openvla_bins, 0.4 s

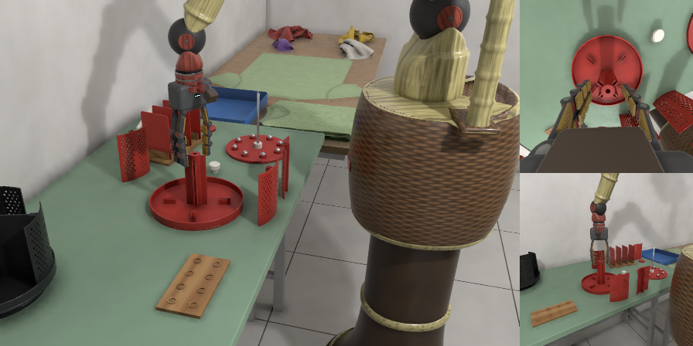R -160 -51 1284, -1 89 46, 72 -32 62, 64. Base. Camera 699, 1 -89 -46

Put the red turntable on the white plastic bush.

128 146 138 128 129 127 47 128 128 128
